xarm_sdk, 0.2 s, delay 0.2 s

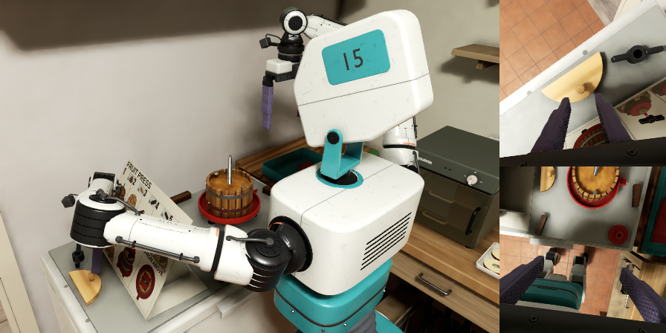R 353 -119 475, 0 0 -100, 0 -100 0, 128. L 560 392 87, 8 18 -98, 90 -44 -1, 42. Base. Camera -335 629 861, 65 -59 -47, -66 -75 4
right.set_servo_cartesian([353.3, -118.9, 475.0, -180.0, 0.0, 0.0])
right.set_gripper_position(850)
left.set_servo_cartesian([559.6, 392.1, 86.8, -179.6, -11.7, 63.7])
left.set_gripper_position(276)
base.move(0.0, 0.0, 0.0)

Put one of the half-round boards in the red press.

right.set_servo_cartesian([353.2, -118.8, 475.1, -179.9, 0.0, 0.0])
left.set_servo_cartesian([561.6, 396.7, 82.7, -179.7, -16.9, 79.5])
base.move(-0.3, 0.0, 0.0)
